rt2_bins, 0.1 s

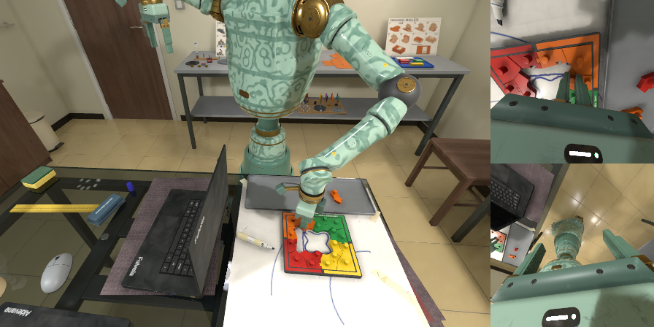R 386 -144 1207, 0 0 -100, 0 -100 0, 110. L 305 470 777, 0 0 -100, -92 -40 -1, 11. Base. Camera 733 708 1390, -49 -60 -63, -76 65 -3

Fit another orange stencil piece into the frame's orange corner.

0 128 128 128 128 128 128 0 128 128 128 128 128 128 207 128 128 128
